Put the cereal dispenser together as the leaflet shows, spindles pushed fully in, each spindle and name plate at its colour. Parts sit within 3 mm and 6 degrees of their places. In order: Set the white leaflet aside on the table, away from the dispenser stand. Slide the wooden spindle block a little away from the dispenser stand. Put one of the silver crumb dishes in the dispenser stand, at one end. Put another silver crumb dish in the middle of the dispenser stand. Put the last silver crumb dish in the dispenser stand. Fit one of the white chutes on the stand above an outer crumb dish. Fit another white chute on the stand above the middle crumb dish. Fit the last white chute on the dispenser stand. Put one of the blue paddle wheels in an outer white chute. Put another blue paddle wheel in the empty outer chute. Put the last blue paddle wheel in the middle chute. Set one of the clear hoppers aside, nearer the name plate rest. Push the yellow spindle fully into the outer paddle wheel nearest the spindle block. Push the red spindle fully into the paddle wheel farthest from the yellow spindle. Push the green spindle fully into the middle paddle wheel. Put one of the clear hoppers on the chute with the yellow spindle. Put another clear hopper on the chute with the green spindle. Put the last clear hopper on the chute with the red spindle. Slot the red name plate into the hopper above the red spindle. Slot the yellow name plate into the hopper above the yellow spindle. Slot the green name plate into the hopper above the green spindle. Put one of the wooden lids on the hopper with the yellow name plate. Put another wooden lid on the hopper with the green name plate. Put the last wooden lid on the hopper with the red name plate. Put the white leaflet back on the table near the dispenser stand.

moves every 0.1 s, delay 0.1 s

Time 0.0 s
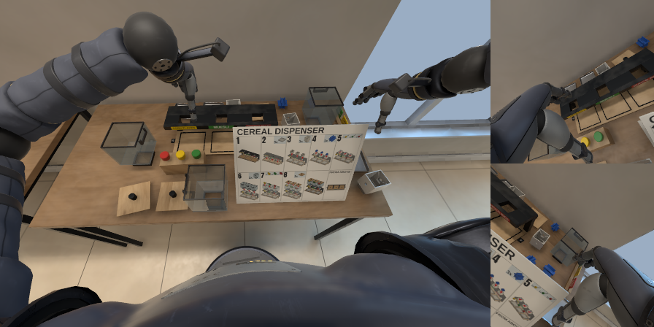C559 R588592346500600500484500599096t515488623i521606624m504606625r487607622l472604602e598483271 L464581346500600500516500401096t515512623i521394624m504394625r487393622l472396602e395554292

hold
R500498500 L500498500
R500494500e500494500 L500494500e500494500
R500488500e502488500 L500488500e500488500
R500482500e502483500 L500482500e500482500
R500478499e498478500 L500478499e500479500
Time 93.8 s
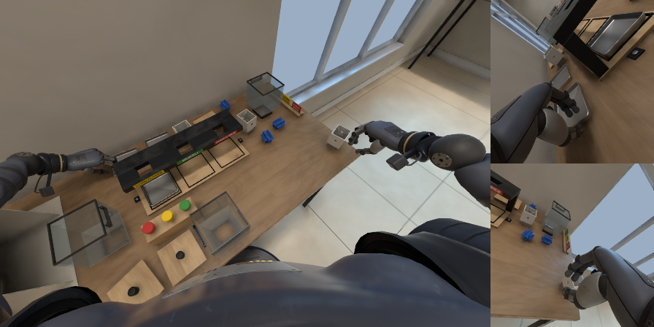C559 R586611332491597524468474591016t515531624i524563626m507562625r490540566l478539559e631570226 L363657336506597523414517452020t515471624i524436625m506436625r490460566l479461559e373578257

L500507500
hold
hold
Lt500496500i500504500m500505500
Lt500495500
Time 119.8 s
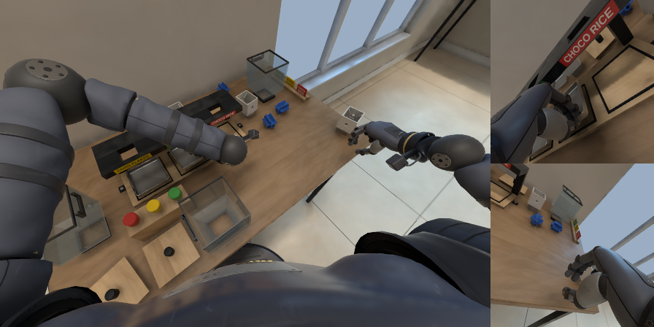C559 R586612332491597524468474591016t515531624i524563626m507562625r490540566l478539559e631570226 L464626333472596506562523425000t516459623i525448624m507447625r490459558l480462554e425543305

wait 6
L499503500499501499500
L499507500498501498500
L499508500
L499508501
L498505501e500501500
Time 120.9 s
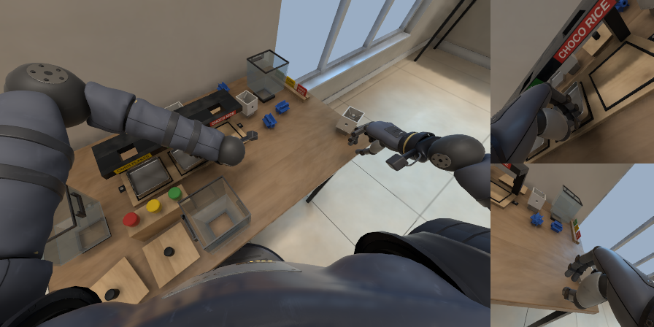C559 R586612332491597524468474591016t515531624i524563626m507562625r490540566l478539559e631570226 L464629333474596504562520424000t516459623i525448624m507447625r490459557l480462554e424545305

L496502502e499497500
L494501502
L493501502
L494502501
L496501500
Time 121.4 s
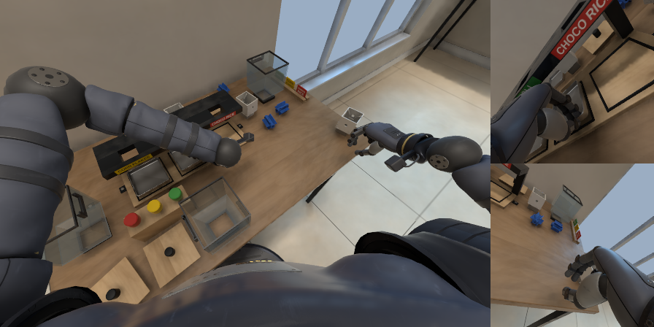C559 R586613332492597524468474591016t515531624i524563625m507562625r490540566l478539559e631570226 L461631334474596504562520424000t515460623i524449624m507447625r490459557l480462554e423546305

L497502500
L498503500
L499503500
L499502499
hold
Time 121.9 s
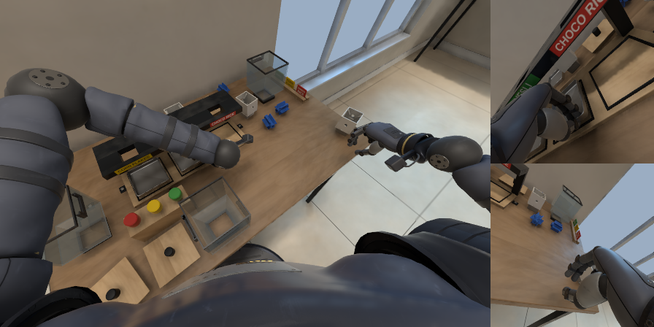C559 R586613332491597524468474591016t515531624i524563625m507562625r490540566l478539559e631570226 L461632334474596505562520424000t515460623i524449624m507447625r490459557l480462554e422547305

L499501500
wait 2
Lt504473487i496513494m498514492l499500500
Lt501490497i499504499m499505498l499500500
Lt500501500i500499500m500499500l501500500
Lt500502500i500498500m501498500l501500500
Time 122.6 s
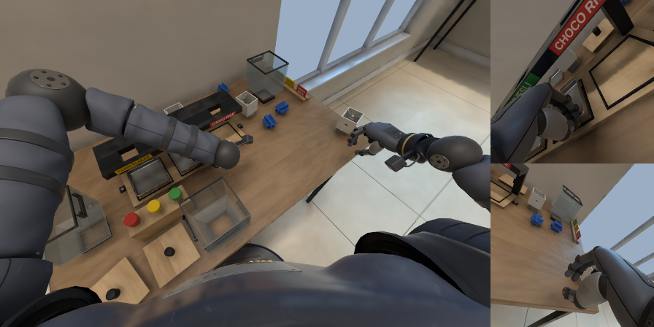C559 R586613332491597524468474591016t515531624i524563626m507562625r490540566l478539559e631570226 L461632334474596505562520424000t515461624i525448625m506447625r490459557l479462554e422547305

Lt500503499i500497499m501497499
Lt500503500i500496500m500496500
Lt500506500i500492501m500493500r500500503l500500502
Lt500507500i499493501r500501504l500499504
Lt500504500
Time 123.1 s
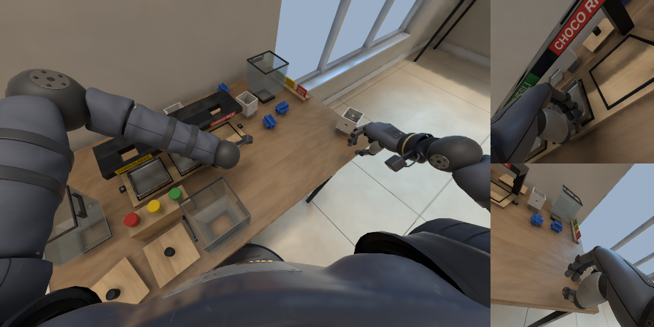C559 R586613332491597524468474591016t515531624i524563626m507562625r490540566l478539559e631570226 L461633334474596504562520424011t515467624i525442625m507441625r490459558l479462555e422547305

Lt500501500i499498500r500501506l500499503
Lm499499500
L501496499
L502491497l500500501
L502486496i500499500r500500501
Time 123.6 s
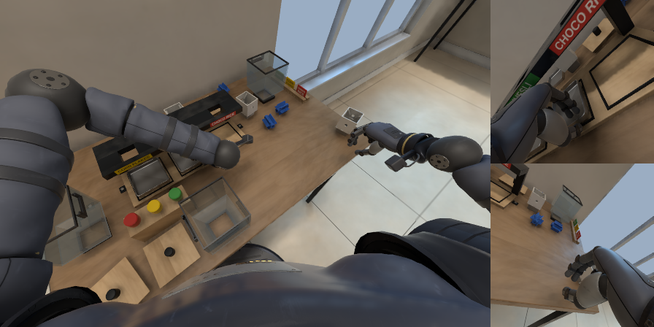C559 R586613332491597524468474591016t515531624i524563626m507562625r490540566l478539559e631570226 L461632333474596504562520424016t515469624i524438625m506438625r490460565l479461559e422547305

L503482496
L504481496
L503483495
L502489497
hold
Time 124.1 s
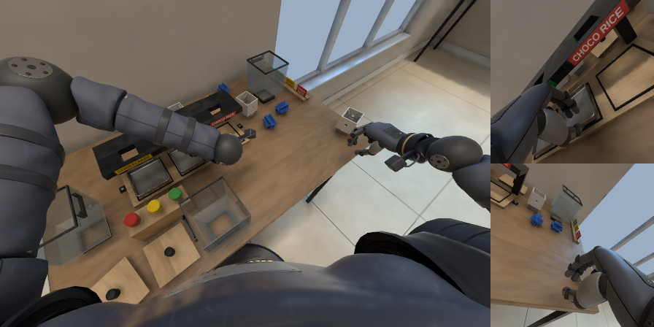C559 R586613332491597524468474591016t515531624i524563626m507562625r490540566l478539559e631570226 L462623331474596505562520424016t515469624i524437625m506438625r490460566l478461559e421542305

hold
hold
L499494500t500502500i500498500m500498500
L498485501500501499500e495487497
L497475501e494481496
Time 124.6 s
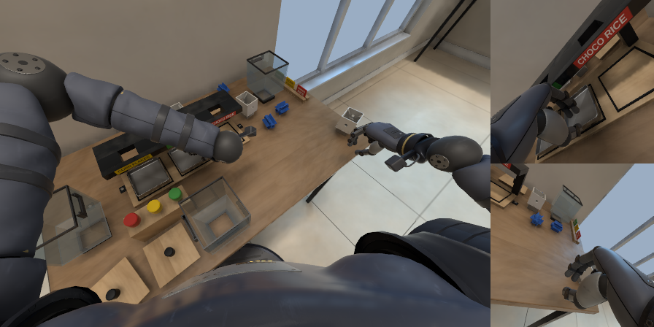C559 R586613332491597524468474591016t515531624i524563626m507562625r490540566l478539559e631570226 L462620331474596504562520424017t515470624i524437625m506438625r490460566l478461559e421541304

L496466503501502500500m500496501e491476494
L493458504500504500500m501495501e485470490
L490454504500506499500e479469485
L483464507500511499500m500499500e468473480
L477480510500516499500m500501500e460483476
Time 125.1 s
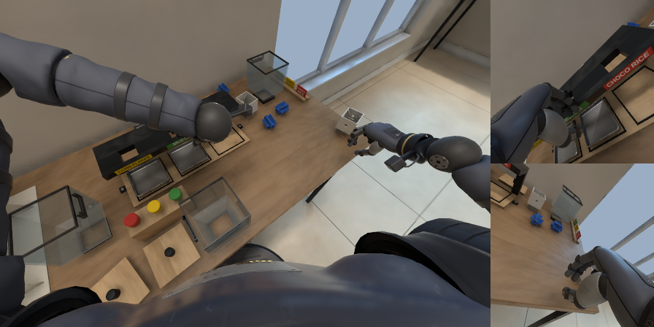C559 R586613332491597524468474591016t515531624i524563626m507562625r490540566l478539559e631570226 L458599333476597508553520417021t515471624i524436625m507434625r490460566l478461559e410524297

L473490511501518498500t500500501e457491473
L472495512501518498500m500501500e455496470
L473498512501518498500e457499468
L473499511500518498500
L473500511500518498500
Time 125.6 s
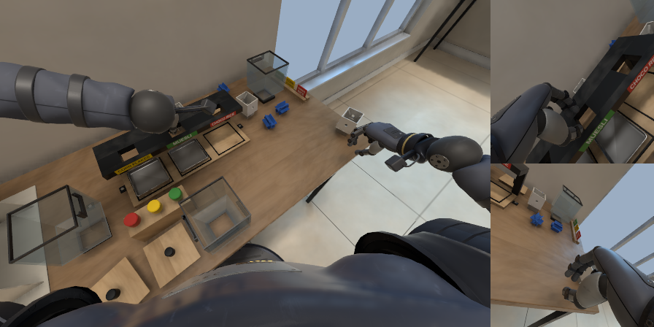C559 R586613332491597524468474591016t515531624i524563625m507562625r490540566l478539559e631570226 L445596339482597515526519405020t515471625i524436625m506435625r490460566l478461559e391522284

L473500512500518498500
L473500512500519498500
L473500511500519498500
L473500512500518498500e478514469
L473500512499518498500e482515473
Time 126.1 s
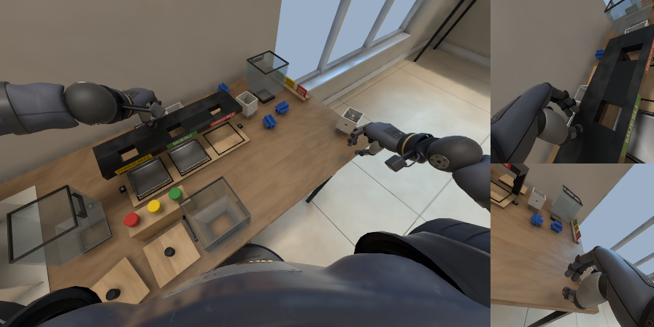C559 R586613332491597524468474591016t515531624i524563625m507562625r490540566l478539559e631570226 L429596347493598519489518402020t515471625i524436625m506436625r490460566l478461559e371528262

L473500512499518498500e487513479
L474500512499518498500e490509483
L475502511500518498500e495507491
L477504511500516499500e497508496
L477510511499516499500e497518500
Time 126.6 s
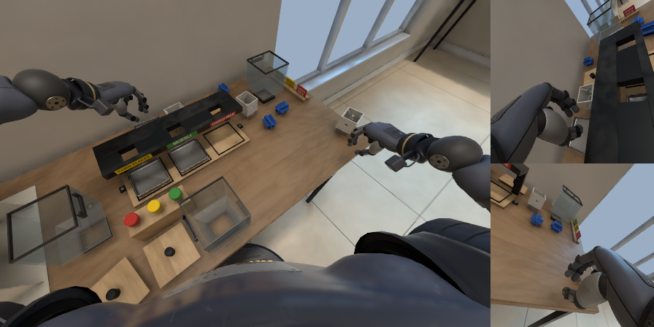C559 R586613332491597524468474591016t515531624i524563625m507562625r490540566l478539559e631570226 L415597353503598518458518411020t515471625i524435625m506436625r490460566l478461559e367533255

L477518511499516499500e498530505
L476526511499517499500e500535508
L475532512499518499500
L475536512499518498500
L476536512499518499500
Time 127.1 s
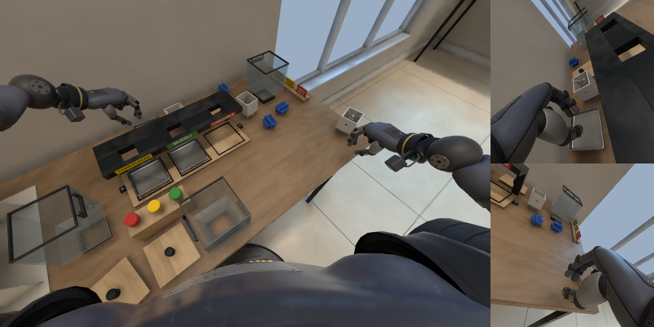C559 R586613332492597524468474591016t515531624i524563626m507562625r490540566l478539559e631570226 L403609359510599514435517426020t515471625i524435625m506436625r490460566l478461559e367547259

L477533511500517500500
L480528510500514500500
L484522508499510500500
L489515505499507500500
L493509503500504500500
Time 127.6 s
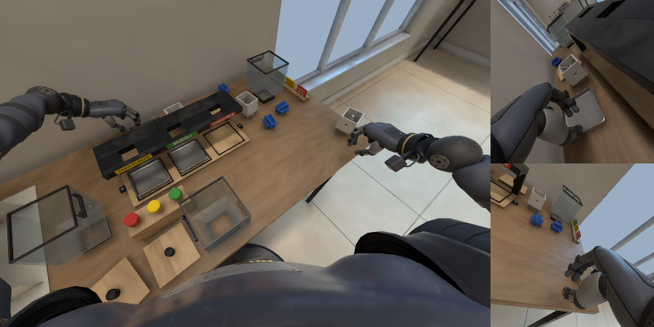C559 R586613332492597524468474591016t515531624i524563625m507562625r490540566l478539559e631570226 L393625364515598509419517445020t515471625i524435625m506436625r490460566l478461559e377562273

hold
hold
L499499500500500501500
hold
L501500499
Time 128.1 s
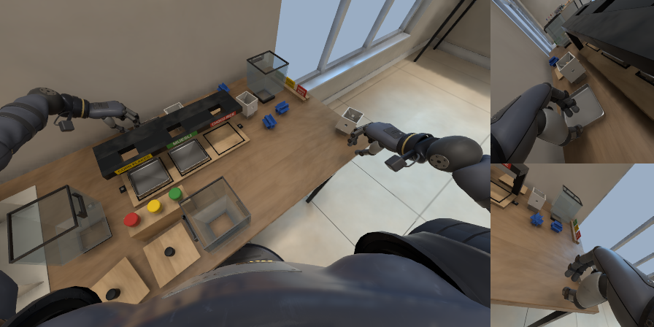C559 R586613332491597524468474591016t515531624i524563625m507562625r490540566l478539559e631570226 L391626364515599509417517447020t515471625i524435625m506436625r490460566l478461559e380563277

L503499495
L504499492501501501500
hold
hold
L500500500
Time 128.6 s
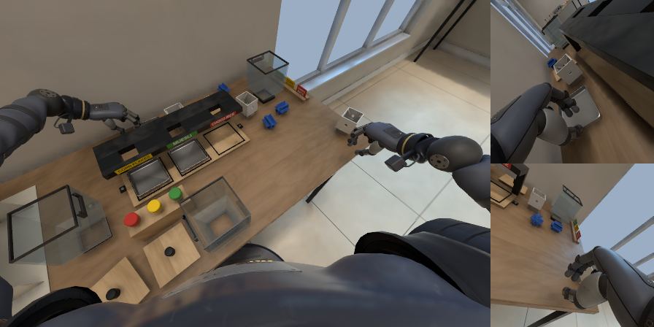C559 R586613332491597524468474591016t515531624i524563625m507562625r490540566l478539559e631570226 L393626362514599510416517448020t515471625i524435625m506436625r490460566l478461559e378563274

hold
L500501499
L500506499499500499500
L500511500e505503505
L501514501500500499500
